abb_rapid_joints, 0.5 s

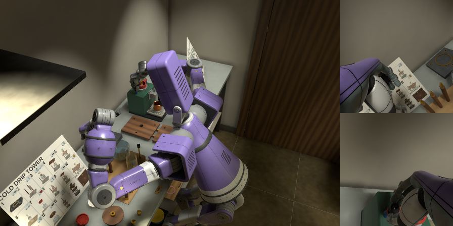R joints 141 69 -107 101 63 -76 70, 566 -397 216, 0 -1 -100, 83 -56 0, 22, tips 16 29 124, 25 66 125, 6 66 125, -10 42 58. L joints 109 59 -25 124 85 -115 44, 418 250 384, 0 0 -100, -99 15 0, 43, tips 15 -18 124, 24 -75 126, 6 -76 125, -10 -40 66. Torso joints 363. Base. Camera -247 980 1313, 30 -71 -64, -92 -39 1
T_ROB_R: MoveAbsJ [141.1,68.8,-106.9,101.1,62.7,-76.0,69.5], vmax, fine, tool0;
T_ROB_R: g_MoveTo 22.3;
T_ROB_R: Set_thumb [16.0,28.7,123.8];
T_ROB_R: Set_index [24.8,65.8,124.7];
T_ROB_R: Set_middle [6.5,66.2,125.2];
T_ROB_R: Set_ring [-9.8,41.6,58.1];
T_ROB_L: MoveAbsJ [109.3,59.4,-24.7,124.4,85.3,-115.1,44.3], vmax, fine, tool0;
T_ROB_L: g_MoveTo 42.7;
T_ROB_L: Set_thumb [14.6,-17.7,124.0];
T_ROB_L: Set_index [23.6,-75.1,125.6];
T_ROB_L: Set_middle [6.1,-75.6,125.1];
T_ROB_L: Set_ring [-9.9,-40.2,66.2];
Set_torso [363.4];
Set_base [0.0,0.0,0.0];

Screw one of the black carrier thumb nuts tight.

T_ROB_R: MoveAbsJ [137.0,74.0,-102.7,87.4,100.2,-56.5,-10.2], vmax, fine, tool0;
T_ROB_R: g_MoveTo 23.3;
T_ROB_R: Set_thumb [15.5,27.1,124.2];
T_ROB_R: Set_index [23.7,65.8,125.6];
T_ROB_R: Set_middle [6.5,66.4,125.1];
T_ROB_R: Set_ring [-9.8,40.6,63.1];
T_ROB_L: MoveAbsJ [108.6,59.7,-24.8,124.7,85.1,-114.6,44.2], vmax, fine, tool0;
T_ROB_L: g_MoveTo 42.1;
T_ROB_L: Set_thumb [14.7,-18.6,124.0];
T_ROB_L: Set_index [23.6,-74.5,125.6];
T_ROB_L: Set_ring [-9.9,-40.2,66.3];
Set_torso [366.3];
Set_base [0.0,0.1,0.0];
